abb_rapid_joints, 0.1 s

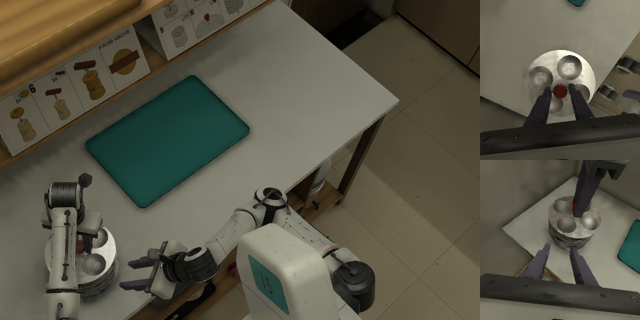R joints 71 10 -67 119 -138 97 60, 448 84 944, 56 35 -75, 53 -85 0, 46. L joints 92 14 -75 54 82 -104 167, 594 131 937, 0 0 -100, -79 -61 0, 40. Torso joints 283. Base. Camera -70 395 2466, 33 -41 -85, -68 -73 10
T_ROB_R: MoveAbsJ [70.6,9.9,-67.4,118.6,-138.1,97.1,59.6], vmax, fine, tool0;
T_ROB_R: g_MoveTo 46.0;
T_ROB_L: MoveAbsJ [92.3,14.1,-74.5,53.6,82.0,-104.3,166.6], vmax, fine, tool0;
T_ROB_L: g_MoveTo 40.0;
Set_torso [282.9];
Set_base [0.0,0.0,0.0];

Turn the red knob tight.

T_ROB_L: MoveAbsJ [92.3,14.1,-74.5,53.6,82.0,-104.3,166.5], vmax, fine, tool0;
T_ROB_L: g_MoveTo 0.0;
Set_base [0.2,0.1,0.0];
